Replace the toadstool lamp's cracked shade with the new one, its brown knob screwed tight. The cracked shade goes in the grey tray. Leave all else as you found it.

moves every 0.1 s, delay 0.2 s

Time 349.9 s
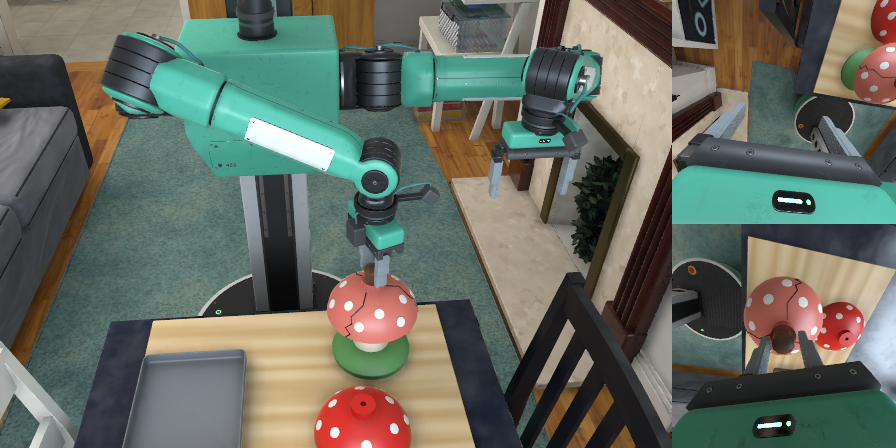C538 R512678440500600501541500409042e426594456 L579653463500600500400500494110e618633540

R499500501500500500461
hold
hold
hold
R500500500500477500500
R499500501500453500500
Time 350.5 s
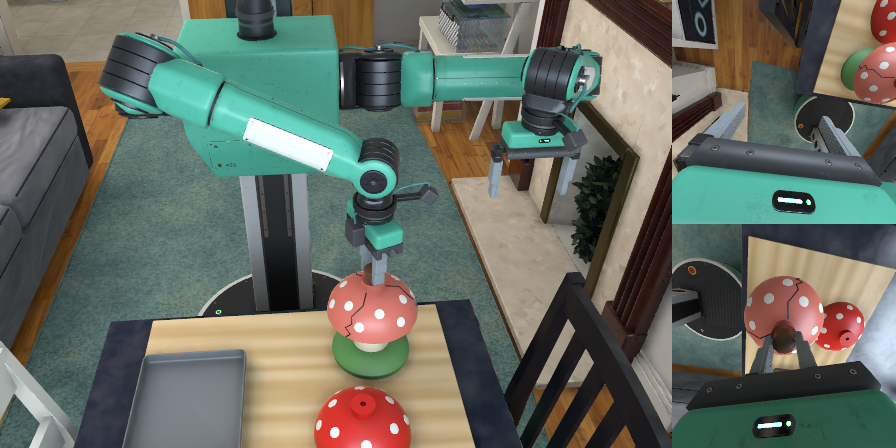C538 R512678440501600501542500409031e425594456 L579653463500600500400500494110e618633540

R499500501500443500500
R499500501500443500500
R499500501500444499500e496514492
R499500502500443500500
R499501502500443500500
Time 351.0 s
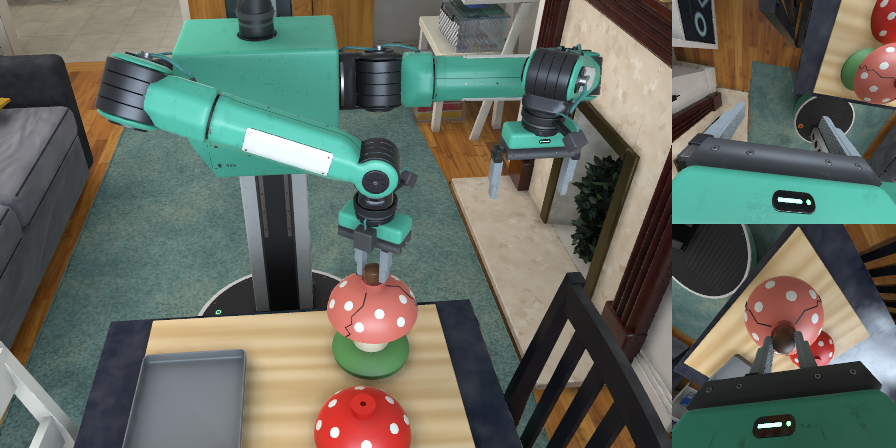C538 R512678440500600500592500461031e423600452 L579653463500600500400500494110e618633540

R498501502500444499500
R498501502500443499500
R498501502501443500500
R498501502501443500500
R498501502500443500500
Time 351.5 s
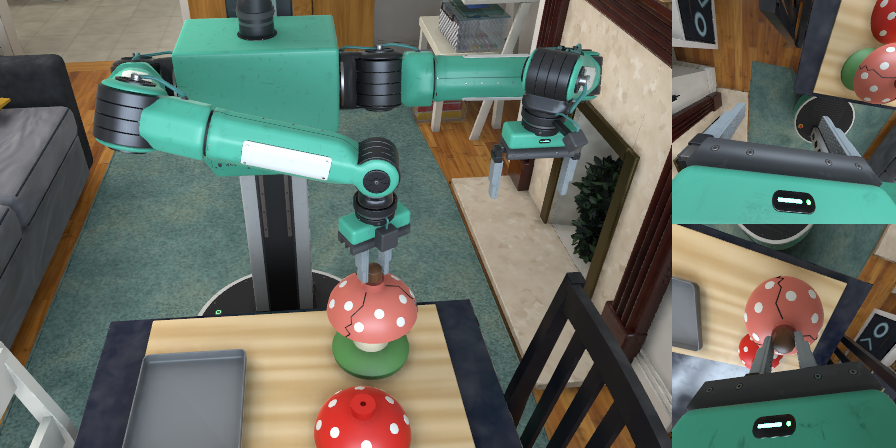C538 R512678440501600500580499560031e421607449 L579653463500600500400500494110e618633540

R498501501500444500500
R498501501501444500500
R498501501501443500500
R498501501500443500500e500509498
R498501501501443500500
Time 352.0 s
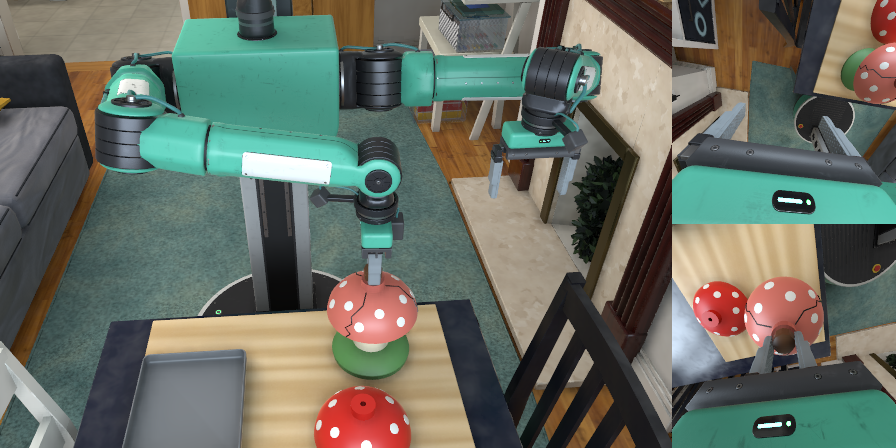C538 R513678440500600500489500599031e420614446 L579653463500600500400500494110e618633540

R498501501501444500500
R498501501500443500500
R498501500500443500500
R498501500500444500500
R498501500500443500500
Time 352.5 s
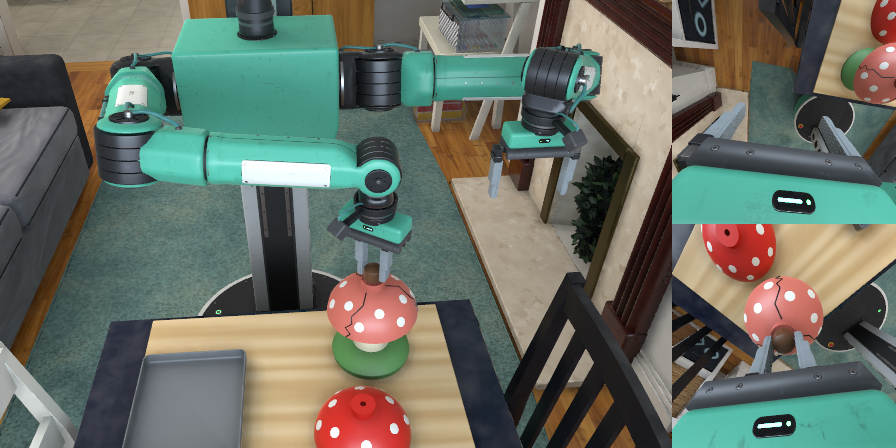C538 R512678440500600500409500541031e419619445 L579653463500600500400500494110e618633540

R498501500500443500500
R499501500500447500500
R499501501500464500500
R499501501500482499511
hold
